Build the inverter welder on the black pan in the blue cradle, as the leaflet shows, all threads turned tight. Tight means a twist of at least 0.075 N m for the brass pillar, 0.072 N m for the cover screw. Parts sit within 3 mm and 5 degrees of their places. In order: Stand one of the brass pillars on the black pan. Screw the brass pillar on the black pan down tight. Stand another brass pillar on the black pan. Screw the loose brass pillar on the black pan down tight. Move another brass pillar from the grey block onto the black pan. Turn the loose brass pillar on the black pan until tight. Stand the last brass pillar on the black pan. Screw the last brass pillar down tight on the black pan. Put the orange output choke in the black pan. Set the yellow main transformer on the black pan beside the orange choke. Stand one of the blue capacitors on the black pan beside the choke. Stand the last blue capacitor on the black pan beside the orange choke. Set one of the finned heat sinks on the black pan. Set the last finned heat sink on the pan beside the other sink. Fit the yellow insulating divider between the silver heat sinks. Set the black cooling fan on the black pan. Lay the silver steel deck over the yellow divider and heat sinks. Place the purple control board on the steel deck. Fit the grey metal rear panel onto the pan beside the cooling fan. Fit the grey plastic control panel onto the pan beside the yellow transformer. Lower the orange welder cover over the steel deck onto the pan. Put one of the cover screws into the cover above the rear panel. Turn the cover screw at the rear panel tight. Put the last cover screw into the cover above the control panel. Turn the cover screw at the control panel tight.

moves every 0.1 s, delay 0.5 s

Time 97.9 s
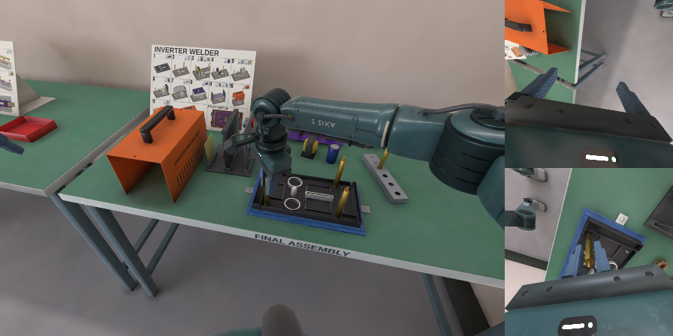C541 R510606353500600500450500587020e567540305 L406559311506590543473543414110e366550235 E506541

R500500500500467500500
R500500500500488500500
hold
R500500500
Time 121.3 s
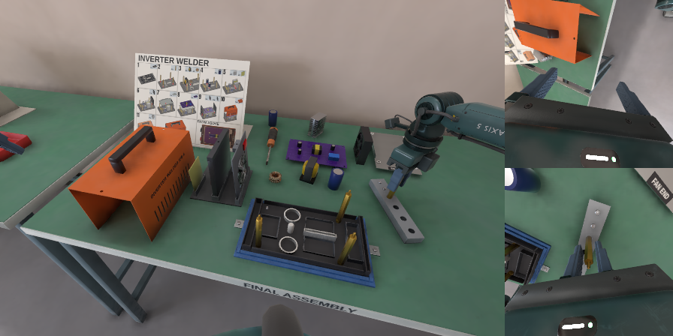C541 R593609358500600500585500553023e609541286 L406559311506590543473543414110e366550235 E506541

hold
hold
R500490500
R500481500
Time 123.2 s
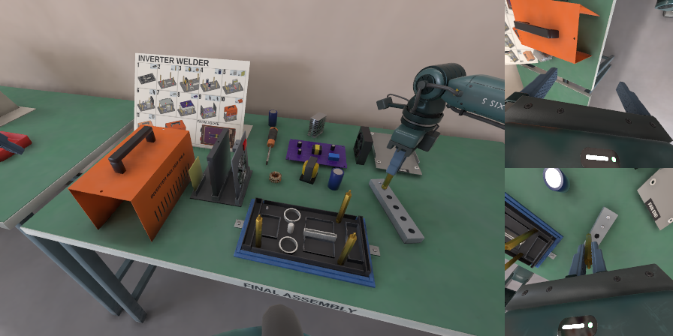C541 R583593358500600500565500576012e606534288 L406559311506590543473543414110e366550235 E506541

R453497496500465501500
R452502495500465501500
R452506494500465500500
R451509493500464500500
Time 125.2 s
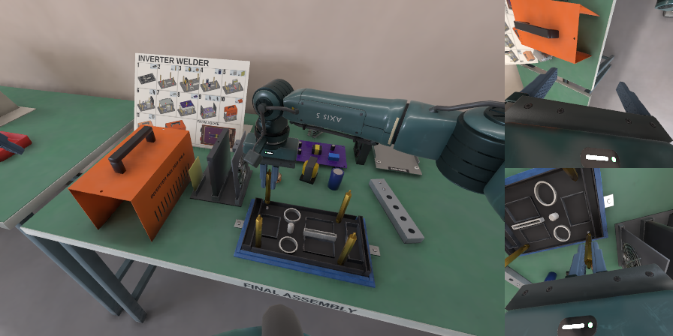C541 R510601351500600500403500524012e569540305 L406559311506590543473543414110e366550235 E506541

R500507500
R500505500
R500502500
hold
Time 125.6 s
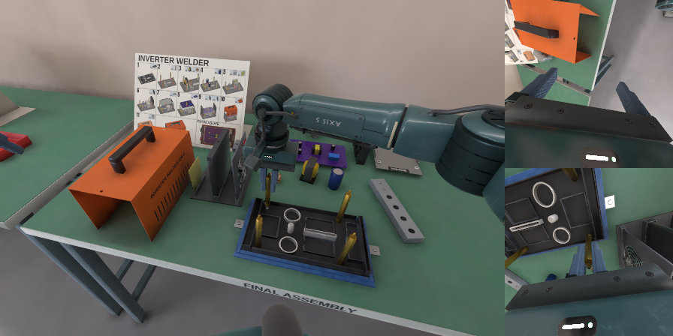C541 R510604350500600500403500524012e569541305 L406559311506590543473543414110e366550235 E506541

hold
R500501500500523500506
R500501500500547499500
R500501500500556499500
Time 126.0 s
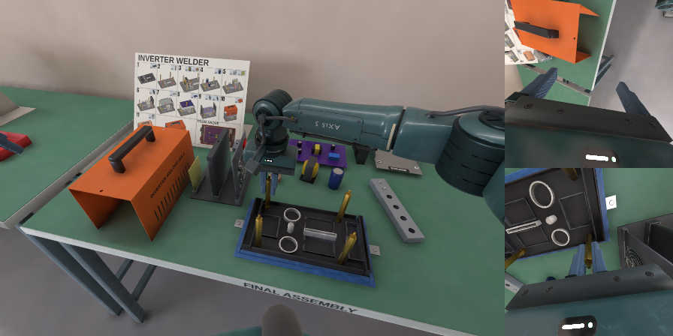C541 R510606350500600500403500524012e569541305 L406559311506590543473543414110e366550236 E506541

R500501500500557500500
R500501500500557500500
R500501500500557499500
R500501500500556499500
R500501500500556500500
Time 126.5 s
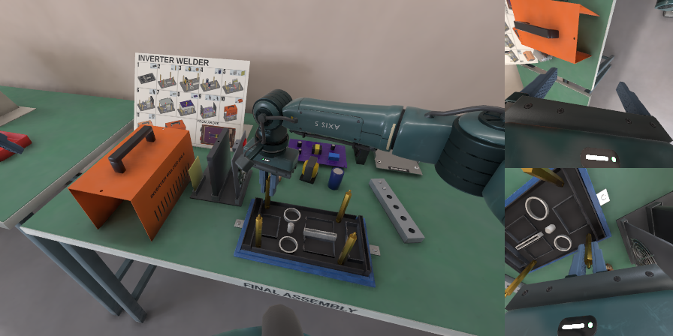C541 R510606350500600500423500564012e569541305 L406559311506590543473543414110e366550236 E506541

R500501500500557500500
R500501500500557499500
R500501500500557499500
R500501500500556500500
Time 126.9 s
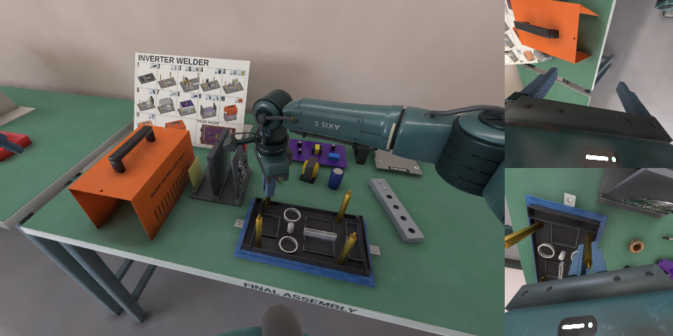C541 R510606350500600500498500600012e569541305 L406559311506590543473543414110e366550236 E506541

R500501500500556500500
R500501500500557500500
R500501500500557499500
R500500500500557499500
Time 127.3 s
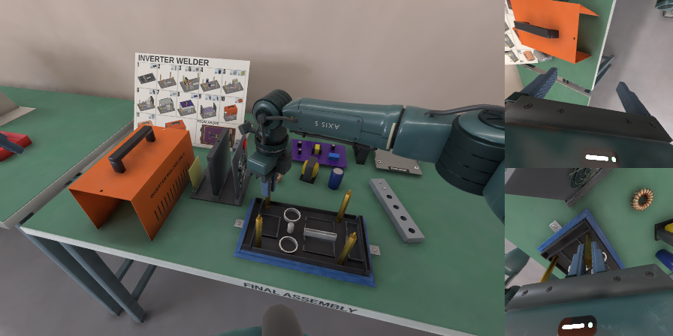C541 R510606350500600500575500566012e569541305 L406559311506590543473543414110e366550236 E506541

R500500500501557500500e500496500
R500500500501556500500
R500501500500556499500
R500501500500557499500
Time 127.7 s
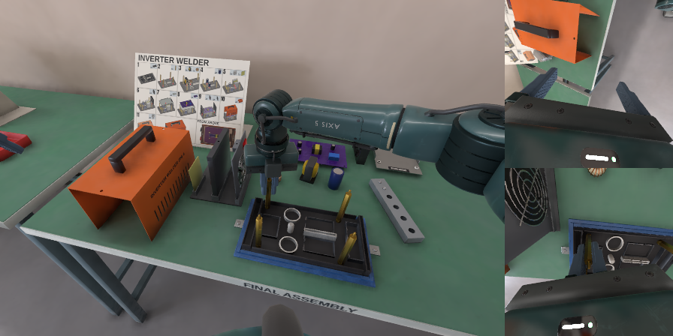C541 R510606350500600500599500488012e569540305 L406559311506590543473543414110e366550236 E506541

R500500500500557500500
R500501500500553500510
R500501500500532500508
R500500500500511500500
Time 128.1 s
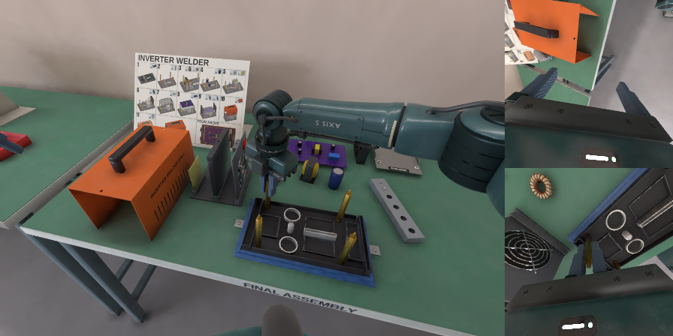C541 R510606350500600500556500417012e569539305 L406559311506590543473543414110e366550236 E506541

hold
R500500500500496500500
R500500500500476500500
R500500500500454500500
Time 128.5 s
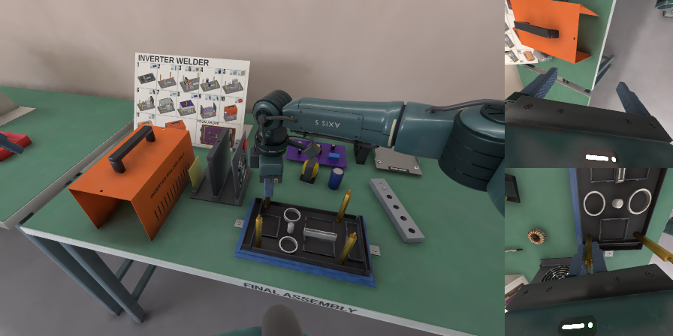C541 R510606350500600500486500401017e569539305 L406559311506590543473543414110e366550236 E506541

R500500500500444500500
R500500500500443500500
R500500500500442500500
R500500500500442500500
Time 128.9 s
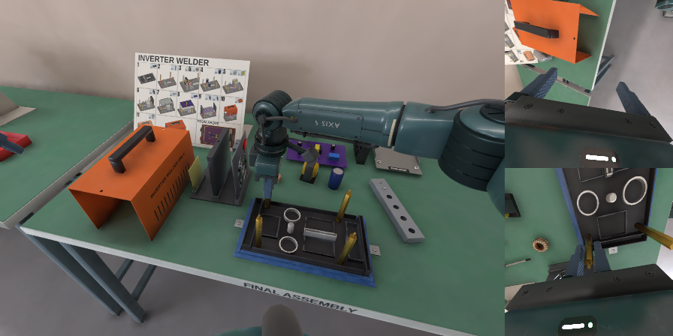C541 R510606350500600500483500401020e569539305 L406559311506590543473543414110e366550236 E506541

R500500500500442500500
R500500500500442500500
R500500500500443500500
R500500500500442500500
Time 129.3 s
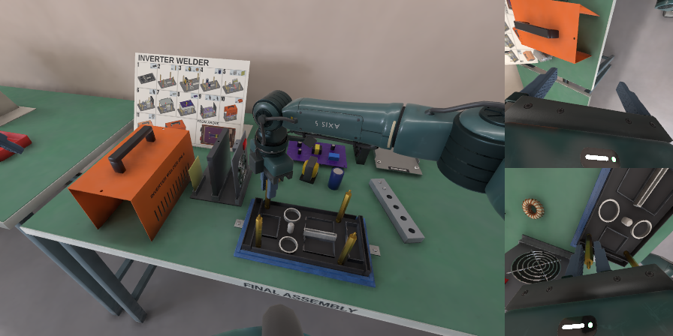C541 R510606350500600500561500421020e569540305 L406559311506590543473543414110e366550236 E506541

R500500500500442500500
R500500500500442500500
R500500500500442500500
R500500500500443500500
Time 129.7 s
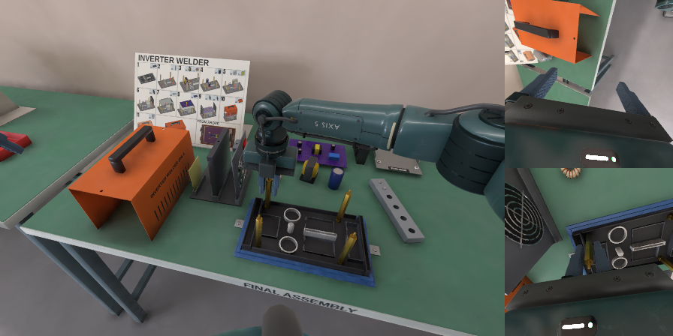C541 R510606350500600500600500496020e569541305 L406559311506590543473543414110e366550236 E506541

R500500500500442500500
R500500500499442500500
R500500500499442500500
R500500500500442500500
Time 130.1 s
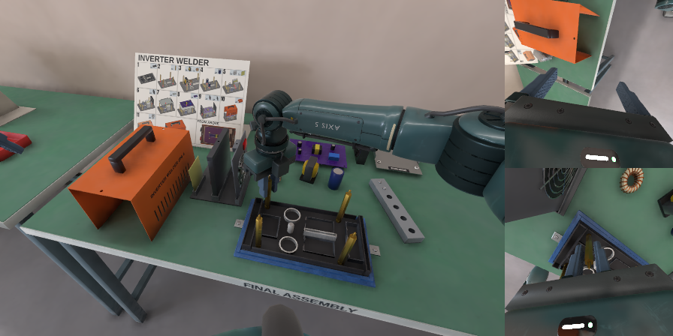C541 R510606350500600500575500567020e569541305 L406559311506590543473543414110e366550236 E506541

R500500500500442500500
R500500500500442500500
R500500500500443500500
R500500500500442500500
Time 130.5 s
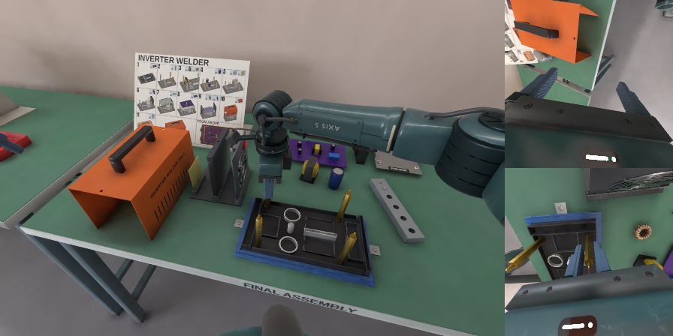C541 R510606350500600500497500600020e569542305 L406559311506590543473543414110e366550236 E506541

R500500500500442500500
R500500500499447500500
R500500500499467500500
R500500500500488500500
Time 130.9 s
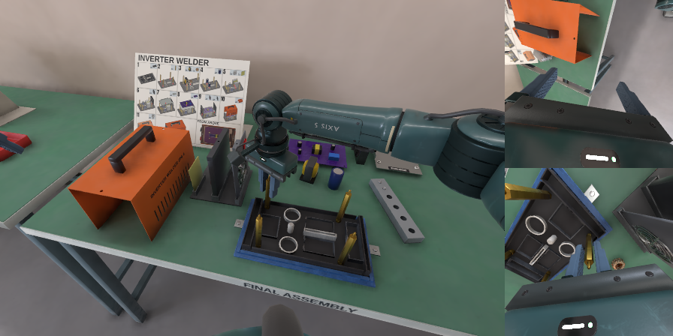C541 R510606350500600500415500553020e569542305 L406559311506590543473543414110e366550236 E506541

hold
hold
R500500500500500500489
hold
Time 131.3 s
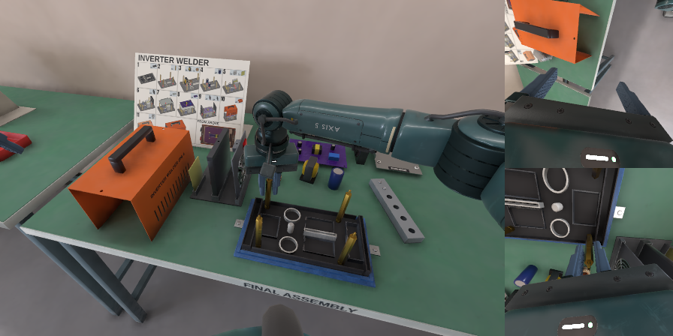C541 R510606350500600500403500477020e569542305 L406559311506590543473543414110e366550236 E506541

hold
hold
R500500500500505500500
R500501500500525500500
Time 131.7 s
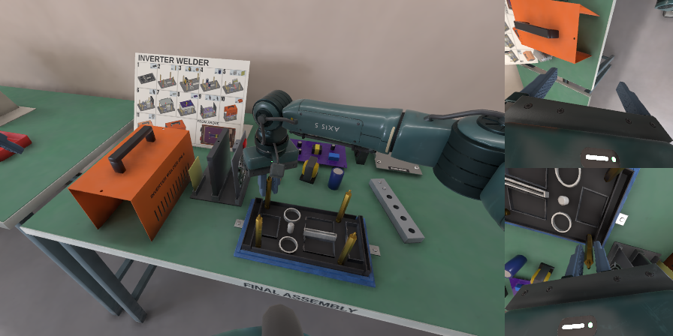C541 R510606350500600500404500472020e569542305 L406559311506590543473543414110e366550236 E506541

R500501500500546500500e500496500
R500501500500555500500
R500501500500557499500
R500501500500558499500
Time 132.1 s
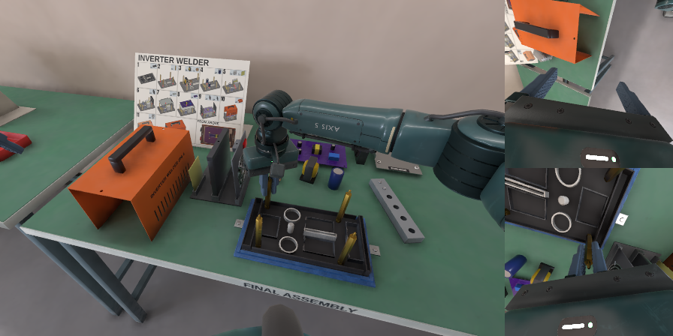C541 R510606350500600500404500472013e569542305 L406559311506590543473543414110e366550236 E506541

R500501500500558500500
R500501500500558500500
R500501500500558499500
R500501500500558499500
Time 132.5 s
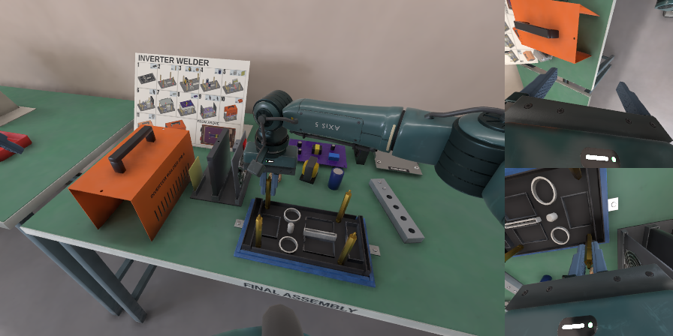C541 R510606350500600500408500538013e569541305 L406559311506590543473543414110e366550236 E506541

R500501500501558500500
R500501500501557500500
R500501500500557500500
R500501500500558500500
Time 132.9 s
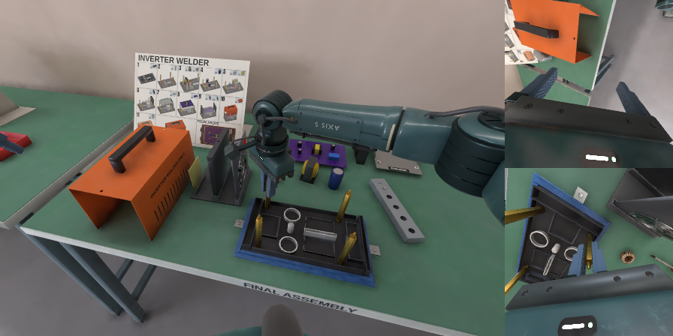C541 R510606350500600500460500592013e569541305 L406559311506590543473543414110e366550236 E506541

R500501500500558500500
R500501500500558500500
R500501500500558500500
R500501500500557500500
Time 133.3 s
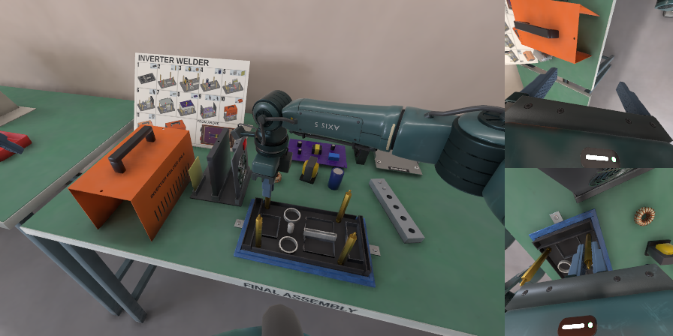C541 R510606350500600500554500584012e569541305 L406559311506590543473543414110e366550236 E506541

R500501500500557499500e500496500
R500501500500558499500
R500500500500558500500
R500500500500558500500
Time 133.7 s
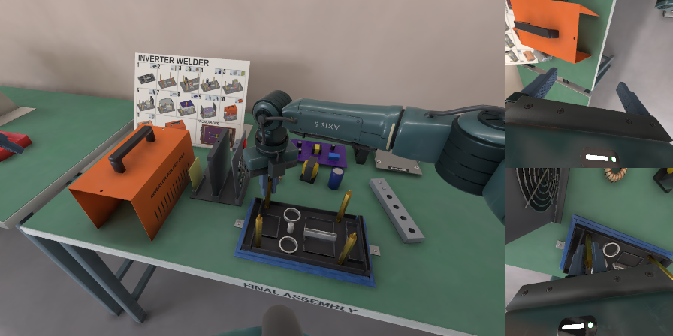C541 R510606350500600500599500512012e569541305 L406559311506590543473543414110e366550236 E506541

R500500500500557500500
R500501500500558500500
R500501500500554500510
R500500500500534499508
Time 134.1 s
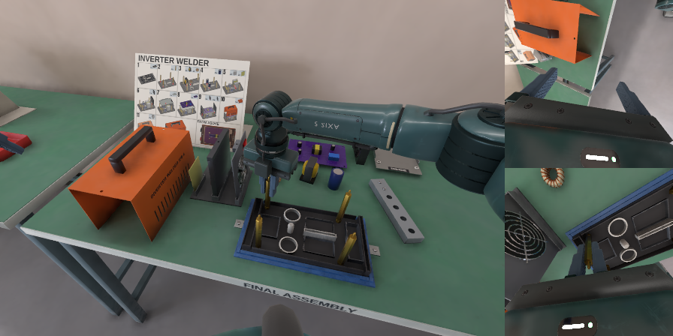C541 R510606350500600500573500432012e569540305 L406559311506590543473543414110e366550235 E506541

hold
R499500500500502500500
R500500500500496500500
R500500500500475500500
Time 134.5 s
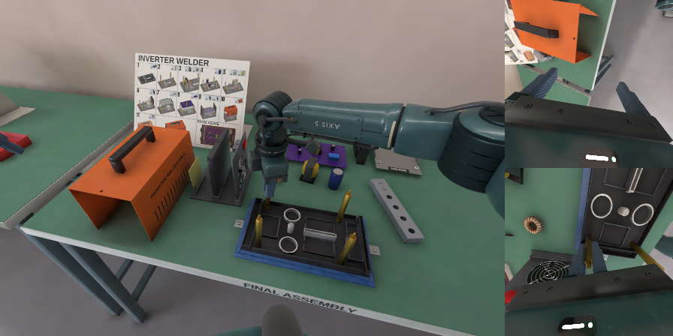C541 R510606350500600500496500400012e569539305 L406559311506590543473543414110e366550235 E506541

R500500500500454500500
R500500500500444500500
R500500500500442500500
R500500500499443500500
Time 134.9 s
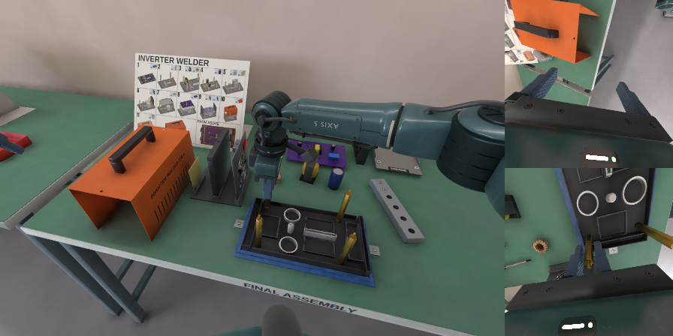C541 R510606350500600500476500403020e568539305 L406559311506590543473543414110e366550235 E506541

R500500500499442500500
R500500500500442500500
R500500500500443500500
R500500500499443500500
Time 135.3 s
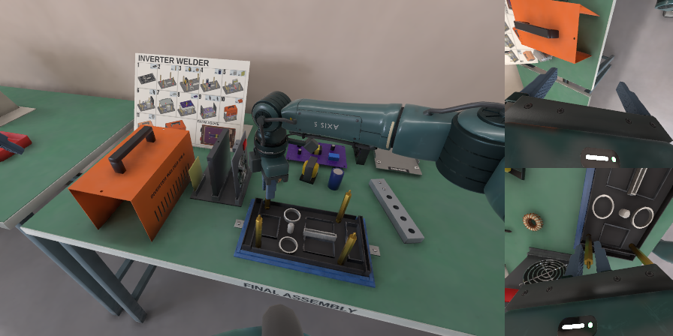C541 R510606350501600500543500410020e569540305 L406559311506590543473543414110e366550235 E506541

R500501500499443500500
R500500500500442501500
R500500500500442501500
R500500500500442500500
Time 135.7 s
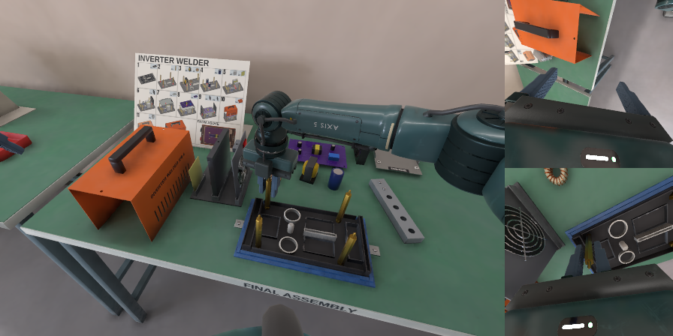C541 R510606350501600500597500475020e569541305 L406559311506590543473543414110e366550235 E506541

R500500500500442500500
R500500500500442500500
R500500500500443500500
R500500500500443500500
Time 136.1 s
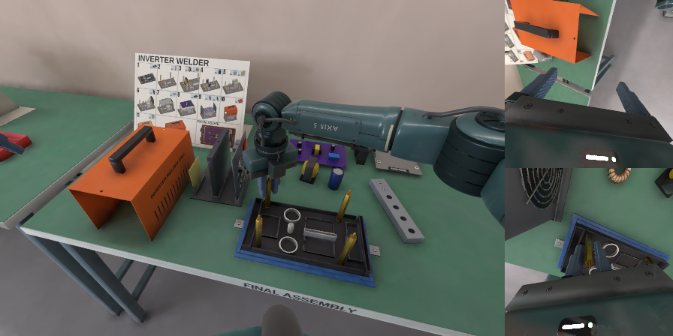C541 R510606350500600500582500558020e569541305 L406559311506590543473543414110e366550235 E506541

R500500500499442500500
R500500500499442500500
R500500500500442500500
R500500500500442500500
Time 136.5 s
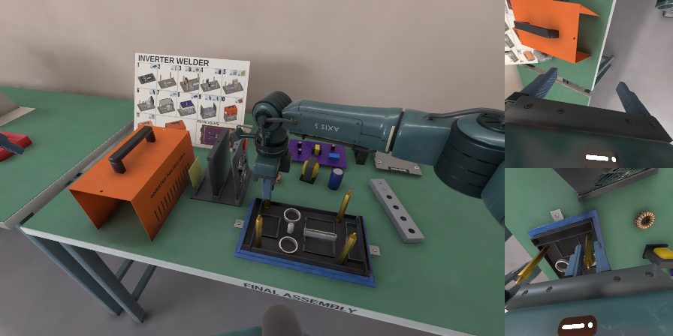C541 R510606350500600500508500600020e569542305 L406559311506590543473543414110e366550235 E506541

R500500500500442500500
R500500500500443500500
R500500500500446500500
R500500500499466500500
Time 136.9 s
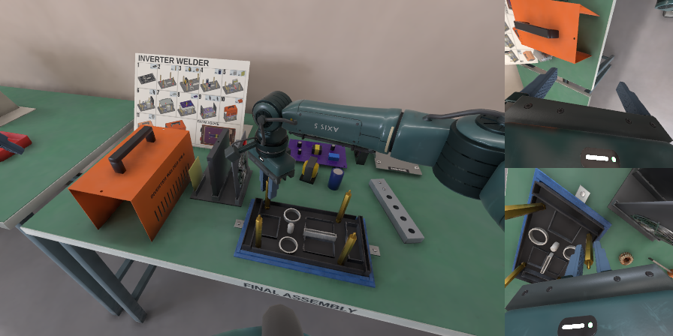C541 R510606350500600500429500570020e569542305 L406559311506590543473543414110e366550235 E506541

R500500500499488500500
hold
hold
R500500500500501500489
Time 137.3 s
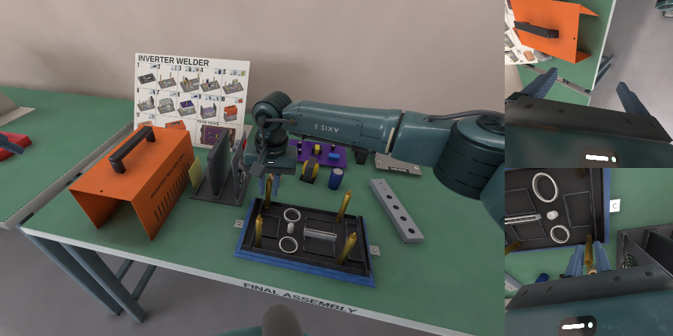C541 R510606350500600500400500492020e569543305 L406559311506590543473543414110e366550235 E506541

hold
hold
hold
R500500500501504500500
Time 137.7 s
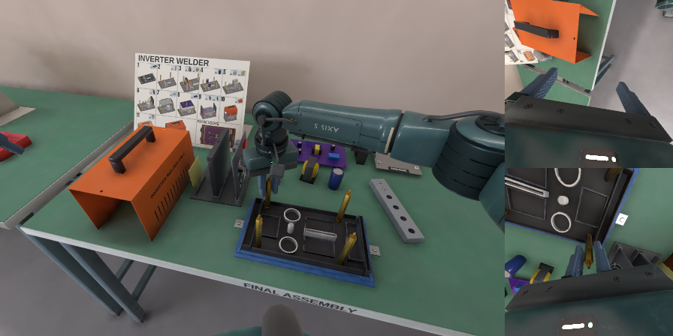C541 R510606350500600500404500472020e569543305 L406559311506590543473543414110e366550235 E506541

R500501500501524500496
R500501500500545500500
R500501500500555500500e500496500
R500500500500558500500
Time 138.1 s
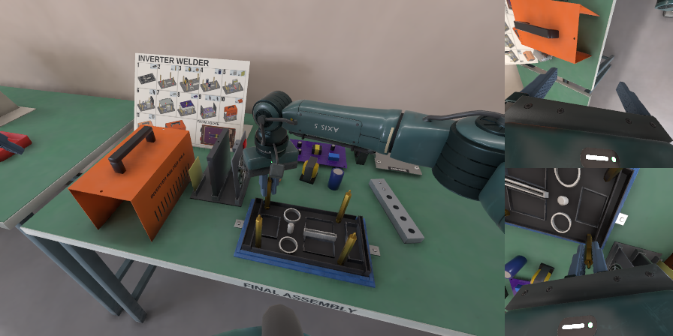C541 R510606350500600500404500472013e569543305 L406559311506590543473543414110e366550235 E506541

R500500500500558500500
R500501500500557500500
R500501500500557500500
R500501500500558499500
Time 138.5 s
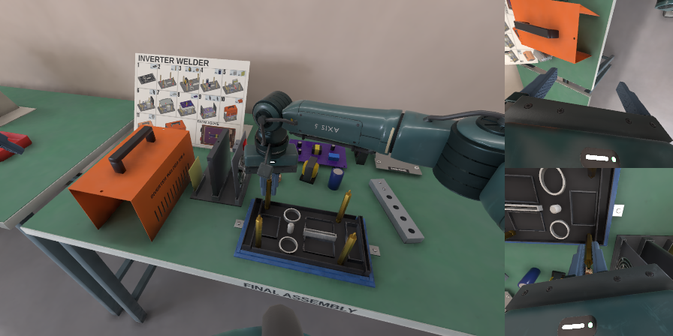C541 R510606350500600500400500507013e569543305 L406559311506590543473543414110e366550235 E506541

R500501500500558499500
R500500500500558500500
R500500500500558500500
R500500500500558500500
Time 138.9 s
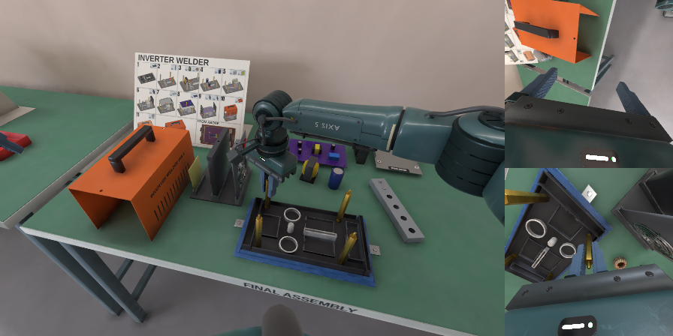C541 R510606350500600500450500587013e569541305 L406559311506590543473543414110e366550236 E506541

R500500500501558500500
R500500500501557499500
R500500500500558500500
R500500500500558500500
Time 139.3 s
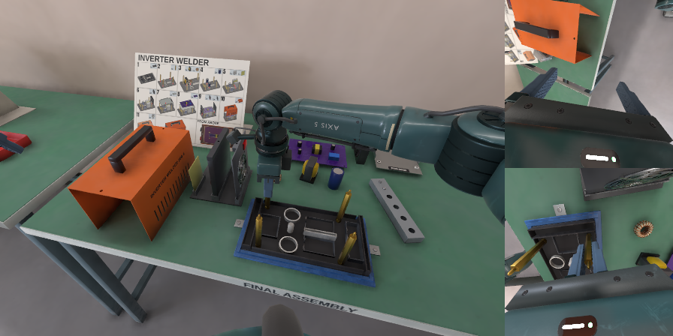C541 R510606350500600500535500594013e569541305 L406559311506590543473543414110e366550236 E506541

R500500500500558500500
R500500500500558500500
R500500500500558499500
R500500500500558499500e498495499
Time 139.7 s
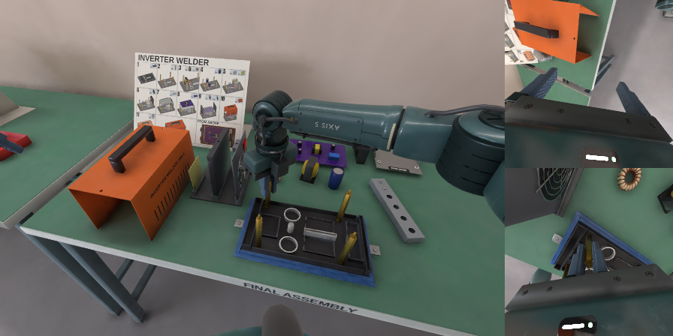C541 R510606350500600500594500534013e569541305 L406559311506590543473543414110e366550236 E506541

R500500500500558500500
R500500500500558500500
R500500500500558500500
R500500500500553499510
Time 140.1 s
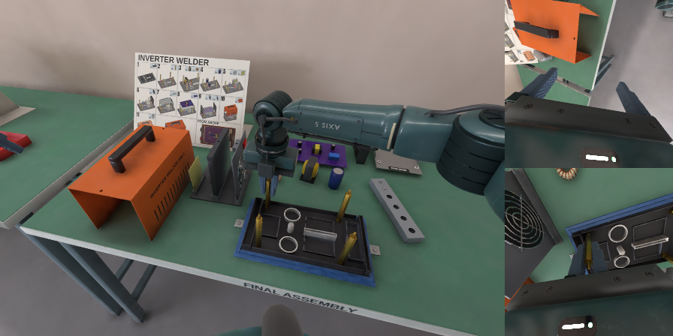C541 R510606350500600500586500450013e569540305 L406559311506590543473543414110e366550236 E506541

R500500500500533499507
R500500500500512500500
hold
R500501500500496500500
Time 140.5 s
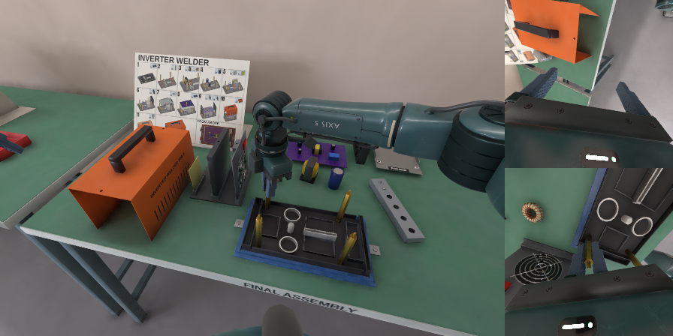C541 R510606350500600500517500401013e569539305 L406559311506590543473543414110e366550236 E506541

R500501500500475500500
R500500500500454500500
R500500500500445500500
R500500500500443500500
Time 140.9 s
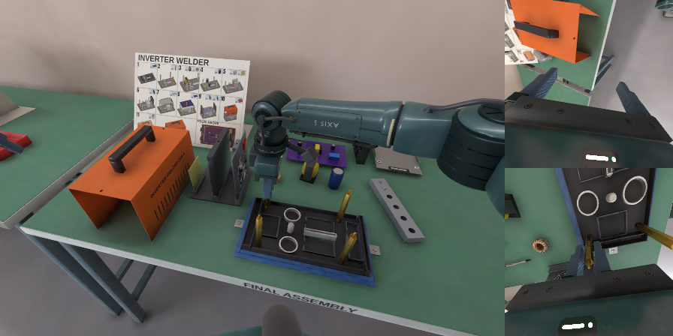C541 R510606350500600500476500403020e568539305 L406559311506590543473543414110e366550236 E506541

R500500500500442500500
R500500500500442500500
R500500500500442500500
R500500500499442500500
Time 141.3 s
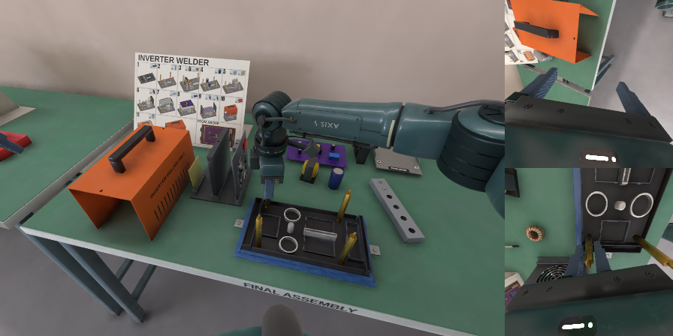C541 R510606350500600500522500402020e568539305 L406559311506590543473543414110e366550236 E506541

R500500500499443500500
R500500500500443500500
R500500500500442500500
R500500500500442500500
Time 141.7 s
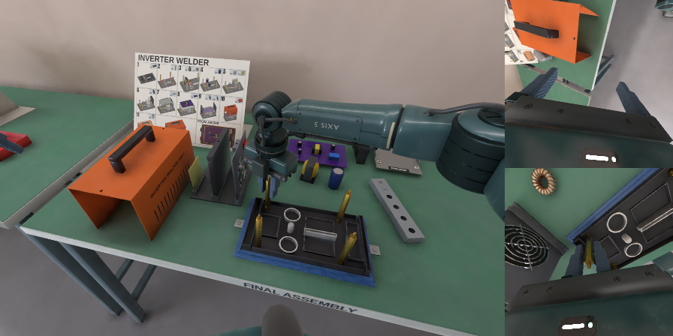C541 R510606350500600500589500454020e569540305 L406559311506590543473543414110e366550236 E506541

R500500500500443500500
R500500500500442500500
R500500500499442500500
R500500500499442500500
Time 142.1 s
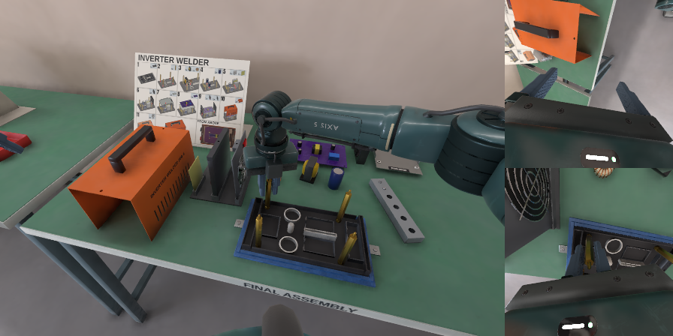C541 R510606350500600500592500539020e569541305 L406559311506590543473543414110e366550236 E506541

R500500500500442500500
R500500500500442500500
R500500500499442500500
R500500500499443500500
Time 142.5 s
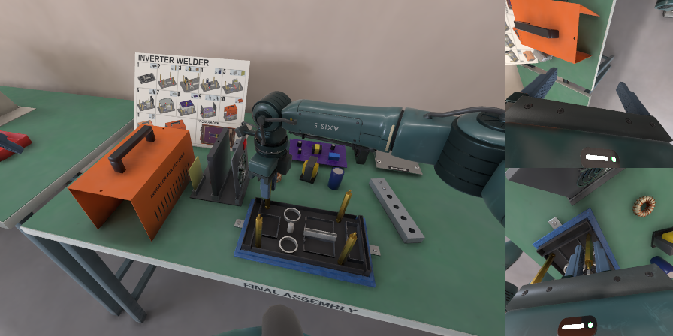C541 R510606350500600500530500596020e569542305 L406559311506590543473543414110e366550236 E506541

R500500500500443500500
R500500500500442500500
R500500500499442500500
R500500500499447500500
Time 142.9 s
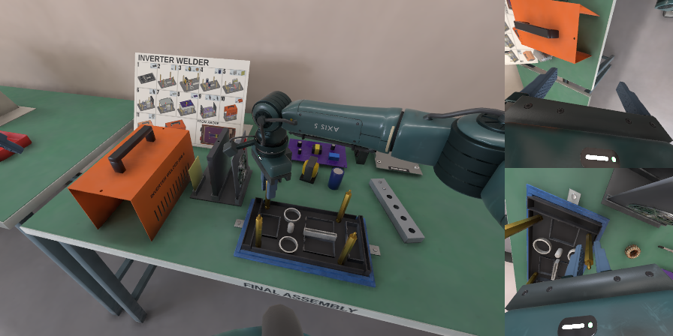C541 R510606350501600500445500584020e569542305 L406559311506590543473543414110e366550236 E506541

R500500500500467500500
R500500500500488500500
hold
hold
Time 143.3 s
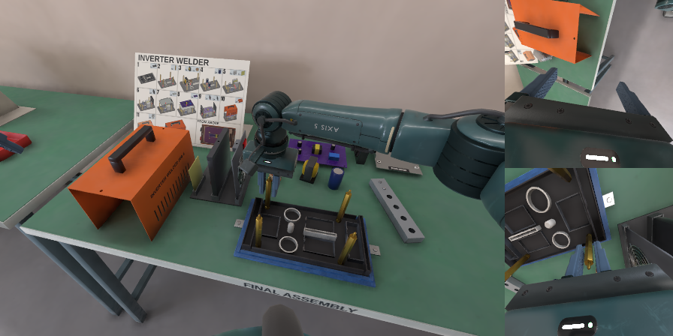C541 R510606350500600500401500512020e569542305 L406559311506590543473543414110e366550236 E506541

R500500500500500500489
hold
hold
hold
